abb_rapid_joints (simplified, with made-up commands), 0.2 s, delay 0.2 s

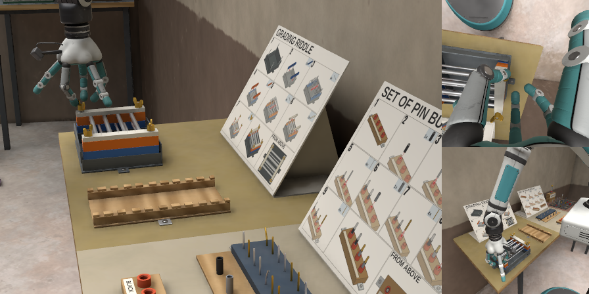R joints -45 43 112 -1 25 8, 401 335 105, 0 -1 -100, 79 61 0, 37, tips 0 -27 147, 112 -36 130, 15 21 147, -15 21 146, -109 -36 133. Torso joints 861. Base. Camera 90 -1390 578, 34 88 -33, 93 -36 -1
MoveAbsJ [-44.5,43.5,111.7,-0.8,25.0,7.8], v10, fine, tool0;
g_MoveTo 36.9;
Set_thumb [0.0,-27.3,146.9];
Set_index [112.2,-36.5,129.5];
Set_middle [15.0,21.3,147.0];
Set_ring [-15.2,21.1,146.3];
Set_little [-109.1,-35.6,132.6];
Set_torso [861.2];
Set_base [0.0,0.0,0.0];

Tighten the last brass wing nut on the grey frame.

MoveAbsJ [-41.0,44.0,110.4,-0.4,25.6,-5.5], v100, fine, tool0;
g_MoveTo 36.3;
Set_thumb [0.0,-25.7,146.5];
Set_index [111.9,-35.9,129.8];
Set_middle [15.1,21.0,146.6];
Set_ring [-15.0,20.5,146.7];
Set_little [-112.9,-36.7,128.7];
Set_base [-0.1,-0.1,0.0];
